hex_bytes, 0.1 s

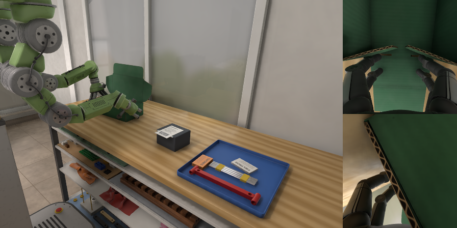R -195 469 1248, 27 54 80, -71 -44 54, 10, tips 18 -15 143, 18 11 141, -18 24 145, -18 2 145. L -465 484 1400, 22 97 -13, -53 0 -85, 80, tips 19 48 147, 18 -48 147, -18 -48 147, -18 48 147. Base. Camera 508, 1 36 93, 100 -3 0

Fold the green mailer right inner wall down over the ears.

800800800800800800F278008008008008008008008008008008008008827FC82780679080C5E8800800800800800800800800800800800800800800800
